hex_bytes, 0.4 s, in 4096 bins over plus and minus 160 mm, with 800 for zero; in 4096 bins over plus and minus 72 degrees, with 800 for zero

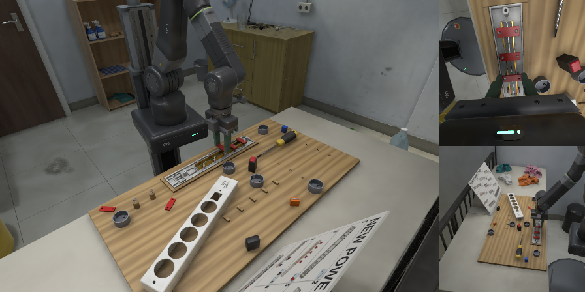R -7 498 708, 0 100 0, 65 0 -76, 41. Base. Camera 556, -2 58 82, 100 3 0

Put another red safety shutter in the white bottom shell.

7ED8087FF800800800B74800800800
